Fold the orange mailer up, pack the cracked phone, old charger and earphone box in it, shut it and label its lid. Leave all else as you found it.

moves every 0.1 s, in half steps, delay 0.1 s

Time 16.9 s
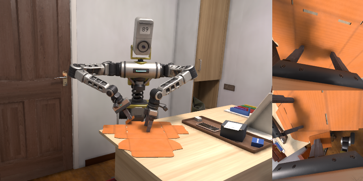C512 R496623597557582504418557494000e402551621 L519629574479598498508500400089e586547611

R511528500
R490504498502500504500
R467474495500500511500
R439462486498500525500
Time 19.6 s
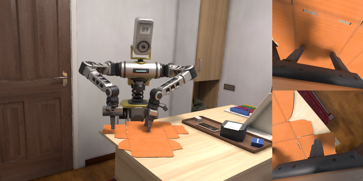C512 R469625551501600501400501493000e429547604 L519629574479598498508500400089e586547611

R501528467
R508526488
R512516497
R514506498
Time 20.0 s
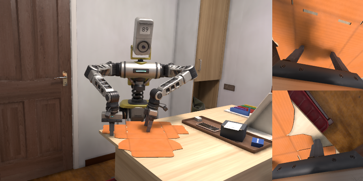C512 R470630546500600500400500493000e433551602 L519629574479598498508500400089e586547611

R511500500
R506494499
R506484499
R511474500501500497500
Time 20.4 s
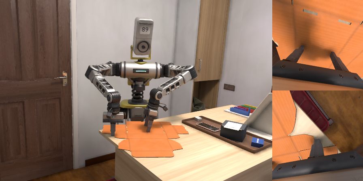C512 R471629546499600500400499493000e434550602 L519629574479598498508500400089e586547611

R518464501502500490500
R525460502501498482500
R538460503502498471500
R549466502503500463500
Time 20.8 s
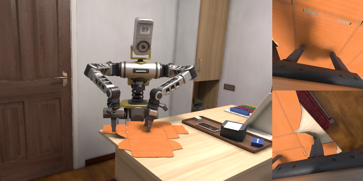C512 R474621546507600500401507493000e430548603 L519629574479598498508500400089e586547611

R563476503504500459500
R567486503505500458500
R565498504505500456500
R561514504504500459500
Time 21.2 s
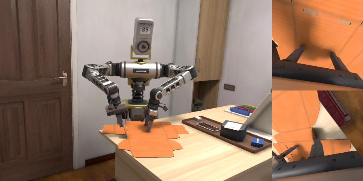C512 R485616547533595502406533493000e428550604 L519629574479598498508500400089e586547611

R555528501502500466500
R549534502502500475500
R536536502501500487500
R524534500500500496500
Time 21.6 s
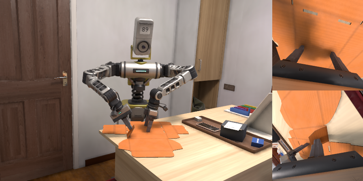C512 R498621548556583504418556494000e429561604 L519629574479598498508500400089e586547611

R517532499
R511528500e514506496
R490504498500500504500
R466476498499500512500
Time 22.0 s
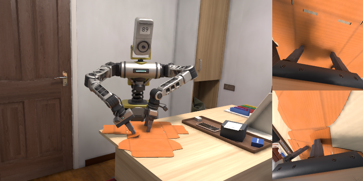C512 R501627548557582504418557494000e431562604 L519629574479598498508500400089e586547611

R436462498499500527500
R413466506498500540500
R400484521497500547500
R401504529497500547500
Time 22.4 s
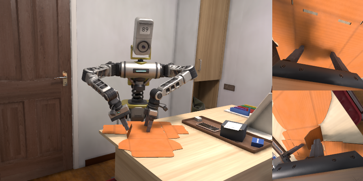C512 R486620549537593502407537493000e424551605 L519629574479598498508500400089e586547611

R436508520499500531500
hold
hold
hold
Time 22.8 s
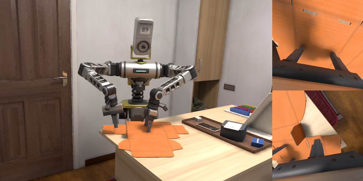C512 R475620553519598501402519493000e421548607 L519629574479598498508500400089e586547611

hold
R458508523500500511500
R416516547498500521500e446476531
R400520556497500523500e438478539
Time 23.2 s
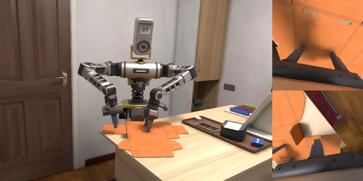C512 R469622557514599501401514493000e416545610 L519629574479598498508500400089e586547611

R408524554499500522500e446486537
R430528544500500515500e457494532
R455530531501500506500
R481530515
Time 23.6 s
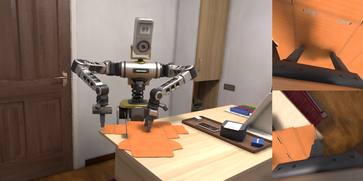C512 R453626567501600499400501493000e407543616 L519629574479598498508500400089e586547611

R502526504
R513516499
R517506499501500502500
R514500498
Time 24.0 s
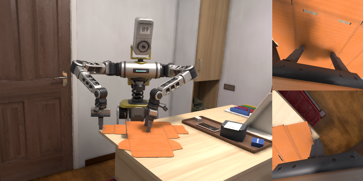C512 R451630569500600500400500493000e406545617 L519629574479598498508500400089e586547611

R508496499
R508486499
R510476498500500496500
R515470500501500488500
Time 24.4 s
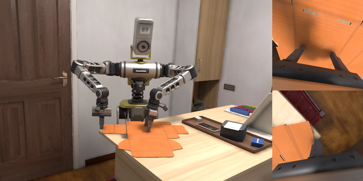C512 R452628569499600500400499493000e407544616 L519629574479598498508500400089e586547611

R520468500504500479500
R530468500502500466500
R540470502504500459500
R551474501503498457500
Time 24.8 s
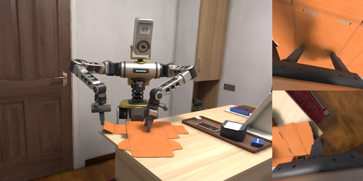C512 R455621569516599501401516494000e401545621 L519629574479598498508500400089e586547611

R558482502504498459500
R558492502504500461500
R555498501504500465500
R555508501502500471500
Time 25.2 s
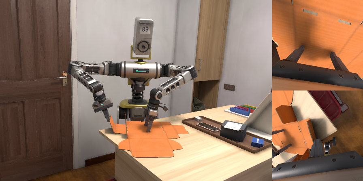C512 R466618570543590503410543494000e400550623 L519629574479598498508500400089e586547611

R555518501502500475500e509522490
R556522503501500482500e515514485
R554522502500500491500
R540524502
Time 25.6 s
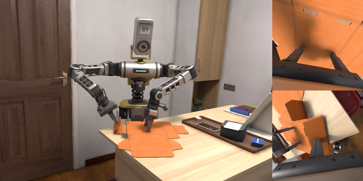C512 R478621571557582504418557494000e403553620 L519629574479598498508500400089e586547611

R522526499
R495506498502500504500
R472476497500500509500
R460444494498500521500
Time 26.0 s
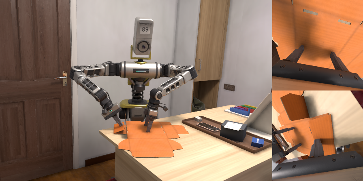C512 R481624571556583504418556494000e404554618 L519629574479598498508500400089e586547611

R460430494498500529500
R476450495499500522500
hold
hold
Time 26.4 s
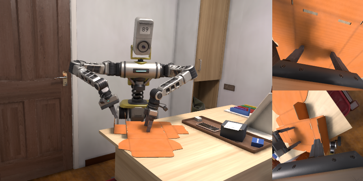C512 R474611571542590503410543493000e403545620 L519629574479598498508500400089e586547611

hold
hold
hold
R513494499501504506500 L505508502
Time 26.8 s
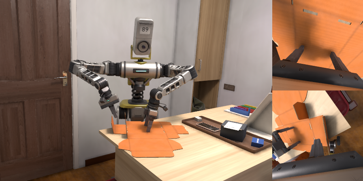C512 R474611571542591503410542493000e403545620 L519629574479598498508500400089e586547611

R529486500502510514514 L511492504501502497495
R549482502509530520500e549460467 L526466508499510498500
R562484505514552522534e562450463 L537446514497520497481
R568490505520572520500e572458461 L549452526497538493500
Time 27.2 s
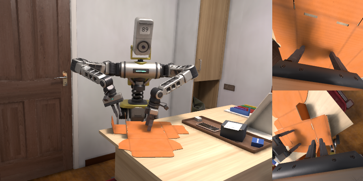C512 R481609571532595502406532510029e412538614 L523624575480598499503499400070e591543613

R568502505524588514521e572468466 L560470537495558489479
R570514504525596511500e574476469 L568484544494570487500
R573522507524596509522e579484471 L572492549494574487479
R578538507522596505500e584492473 L572494549494576487500
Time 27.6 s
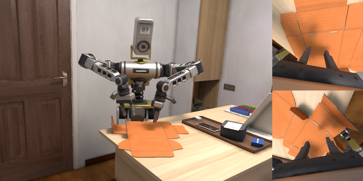C512 R495609572523597501424517563055e424533608 L534618582487599501466497406045e599539617

R578554507521592502512 L572494549494578487485
R566564506516576502500 L574500548494578487500
R548566505512556501500 L574506548496576491500
R528554503506532499500 L571514547498574495500
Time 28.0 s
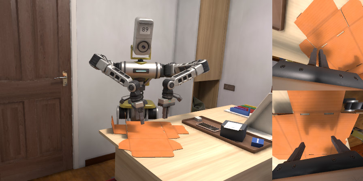C512 R512621573520598502483502599089e445536602 L552617594498600500416498446008e614537628

R511538500502512499500 L567522542498568496491
R502528499 L551520532499552498500
R500522500 L534514522502536499500e520502526
R498514501 L516506511502518499500
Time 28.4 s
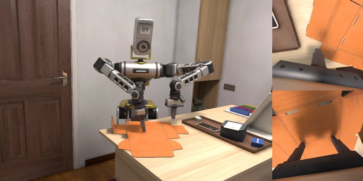C512 R514629573521598502493500600089e447539601 L565621602500600500401500488000e623540638

hold
hold
hold
hold
L501502497
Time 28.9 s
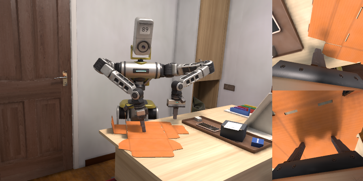C512 R514629573521598501493500600089e447539601 L567622603500600500400500492000e623539638

hold
hold
hold
R498518501 L497514497
R498522501 L493526499
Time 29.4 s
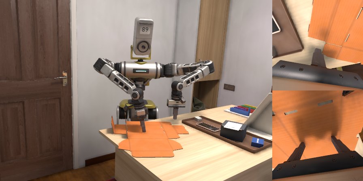C512 R514629573521598501493500600089e447539601 L567622602500600500400500492000e623540637

R498524501 L493530499
L494528496
L492528497
L492524497
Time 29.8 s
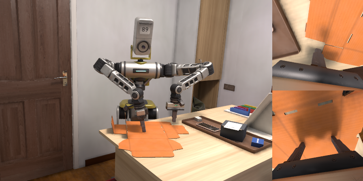C512 R514629573521598501493500600089e447540601 L565628602500600500400500492000e621543634

L488514497
L485504496
L488500497
L495494498
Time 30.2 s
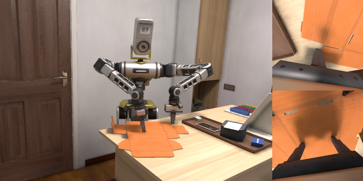C512 R514629573521598501493500600089e447540601 L563630602501600500400501492000e619543632

L492484497
L490472498
L483462497500502509500
L476458495497500519500
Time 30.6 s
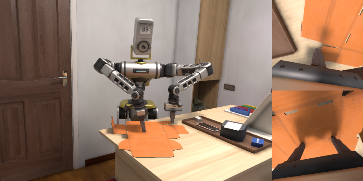C512 R514629573521598501493500600089e447540601 L562627602501600500400501492000e620542633

L464460494498500529500
L454464494497500537500
L439472492496500541500
L435484492497500543500e509516511
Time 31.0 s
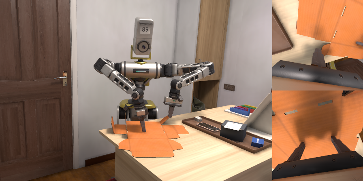C512 R514629573521598501493500600089e447540601 L556618602483598498402483493000e624541638

L437498491497500543500
L439512492496500541500
L445526494498500534500
L453534493499500527500
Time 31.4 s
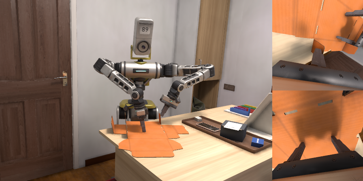C512 R514629573521598501493500600089e447540601 L541618601451587496413451494000e625549639

L464534494498500516500
L476532495
L485532496
L490528498501500497500
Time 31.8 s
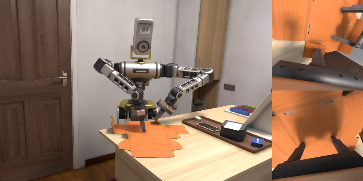C512 R514629573521598501493500600089e447540601 L533625600442582496419442494000e623554636

L511504500502500495500
Re504508498 L533476501501500488500e511472515
L564462496502500475500e513456520
L582464487504500461500e508450514
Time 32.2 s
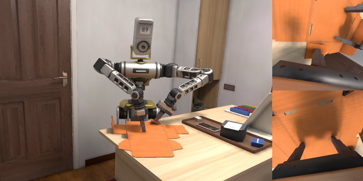C512 R514629573521598501493500600089e448539601 L536624600446584496416446494000e623552636

L586482468506500454500e490458491
L579502443503500453500e470468467
L564512419503500462500e461480456
L546510407504500474500
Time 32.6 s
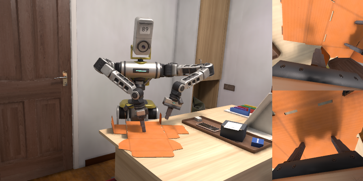C512 R514629573521598501493500600089e448539601 L555620592478598498403478493000e620542633

L524508437503500488500
L507506477500500496500
L502502495
hold
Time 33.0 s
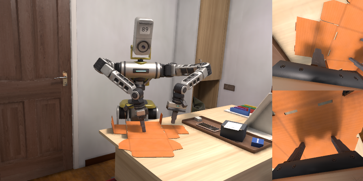C512 R514629573521598501493500600089e448539601 L559621581486599499401486493000e616542629

L502502490
L516506453500500491500
L531512414502500484500
L536518394502500484500
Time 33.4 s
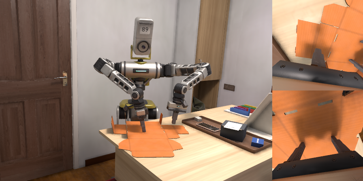C512 R514629573521598501493500600089e448539601 L561622577489599499401489492000e614543627

L535524397502500484500
L527528418
L515528441
L505528467499500498500
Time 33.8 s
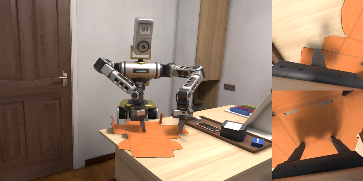C512 R514629573521598501493500600089e448539601 L568626557499600500400499492000e601548617

L494526487
L489516496
L488506497
L489500496
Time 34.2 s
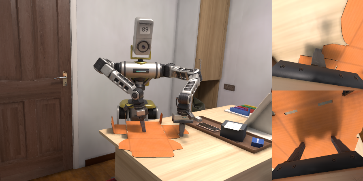C512 R514629573521598501493500600089e448539601 L567630553500600500400500492000e596552614

L497494497
Re504510498 L495484498e500482500
L492474497
L485466496500500509500
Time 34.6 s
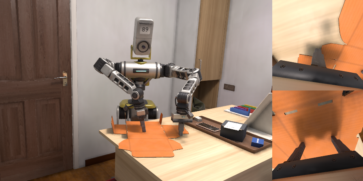C512 R514629573521598501493500600089e448539601 L566628553501600500400501492000e595549614

L476460495499500518500
L464460494497500528500
L451464493497500537500
L439474492496502541500
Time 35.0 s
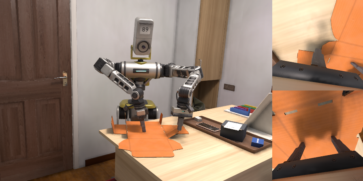C512 R514629573521598501493500600089e448539601 L563620553490599499401490492000e598547616

L431486493497502543500
L429508492497500543500
L433528493498500540500
L441536491498500536500
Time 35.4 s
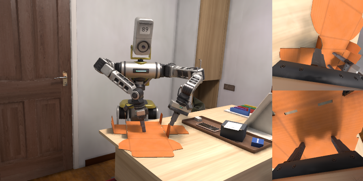C512 R514629573521598501493500600089e448539601 L550615552460592497408460493000e602552617

L451534493497500528500
L463536495498500514500
L474534496
L483532497
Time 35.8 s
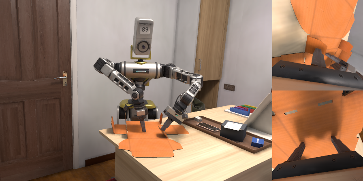C512 R514629573521598501493500600089e448539601 L538623551443582496418443494000e599562617

L492528497
L510504498500500496500
L536478502501500488500
L564464511504500474500e526444508
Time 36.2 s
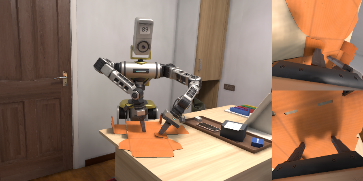C512 R514629573521598501493500600089e448539601 L538625551445583495417445494000e599561617

L584466522504500461500e528430509
L594484534505500452500
L592504544505500452500
L560508530504500470500
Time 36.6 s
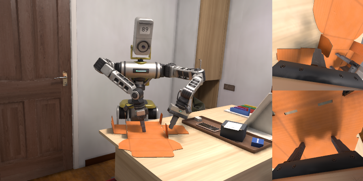C512 R514629573521598501493500600089e448539601 L554620556468595497406468493000e604550619

hold
hold
hold
hold
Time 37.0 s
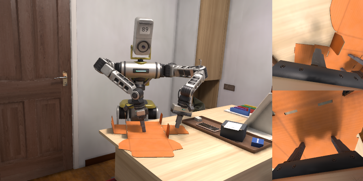C512 R514629573521598501493500600089e448539601 L561620560481598498402481493000e607547621

hold
L498504496
hold
hold
hold
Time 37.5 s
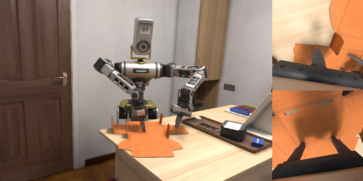C512 R514629573521598501493500600089e448539601 L561621560481598499402480493000e606547620

L539510529501500488500
L576516558501500478500
L590520569503500477500
L583524568504500479500
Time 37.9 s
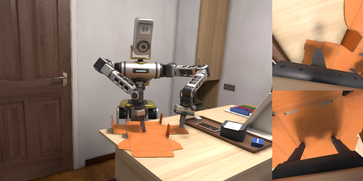C512 R514629573521598501493500600089e448539601 L572622568491600499401491493000e612546625

L562528555502500486500e537494538
L539530537501500493500e522496525
L516530517e509504509
L499526503
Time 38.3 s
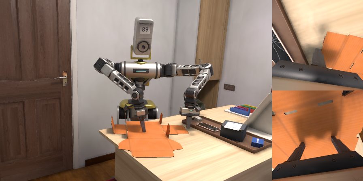C512 R514629573521598501493500600089e448539601 L583628579500600500400500493000e620544633

L488516499
L483506497
L485502496
L490498498
